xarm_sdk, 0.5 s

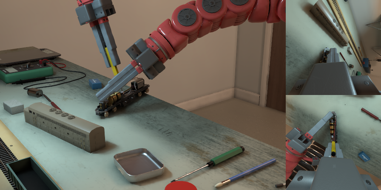R 588 -251 950, -15 28 -95, 30 -90 -31, 10. L 653 -186 899, 79 -22 -57, 44 -45 78, 0. Camera 991 447 1140, -54 -78 -32, -82 58 -3
right.set_servo_cartesian([588.1, -251.3, 950.2, -161.9, 3.0, 19.7])
right.set_gripper_position(105)
left.set_servo_cartesian([653.2, -185.8, 899.2, 126.1, -14.9, 63.5])
left.set_gripper_position(0)

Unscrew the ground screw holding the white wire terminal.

right.set_servo_cartesian([588.3, -250.7, 949.5, -161.6, -0.4, 29.6])
right.set_gripper_position(6)
left.set_servo_cartesian([653.3, -185.8, 897.8, 126.3, -14.9, 63.5])
